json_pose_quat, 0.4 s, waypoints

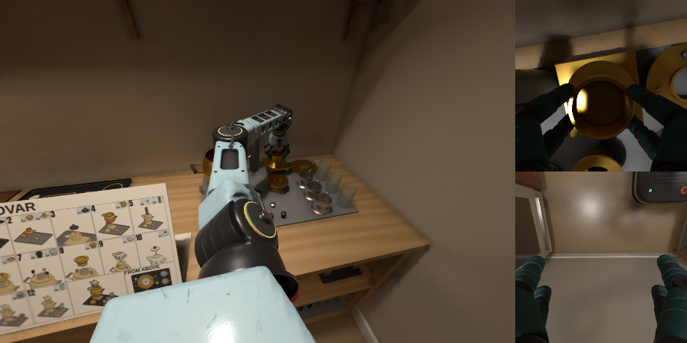R 331 -477 1086, 0 0 -100, 0 100 0, 112, tips 19 -66 131, 19 66 131, -19 66 131, -19 -66 131. L 311 788 910, 5 27 -96, 98 -18 0, 53, tips 19 34 130, 19 -35 131, -19 -34 131, -19 34 131. Base. Head 78 36. Camera 70 88 1337, 17 79 -59, 98 -21 0
{"right": {"position": [0.331, -0.477, 1.086], "rotation": [0.001, -0.001, -1.000, 0.000], "gripper": 0.112, "thumb": [0.019, -0.066, 0.131], "index": [0.019, 0.066, 0.131], "middle": [-0.019, 0.066, 0.131], "ring": [-0.019, -0.066, 0.131]}, "left": {"position": [0.311, 0.788, 0.910], "rotation": [0.089, -0.760, -0.634, -0.106], "gripper": 0.053, "thumb": [0.019, 0.034, 0.130], "index": [0.019, -0.035, 0.131], "middle": [-0.019, -0.034, 0.131], "ring": [-0.019, 0.034, 0.131]}, "base": [0.000, 0.000, 0.000], "head": [1.362, 0.625]}

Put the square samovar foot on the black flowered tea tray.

{"left": {"position": [0.285, 0.780, 1.066], "rotation": [0.088, -0.761, -0.633, -0.107], "gripper": 0.038, "thumb": [0.018, 0.018, 0.127], "index": [0.019, -0.012, 0.126], "middle": [-0.019, -0.010, 0.124], "ring": [-0.019, 0.010, 0.125]}}
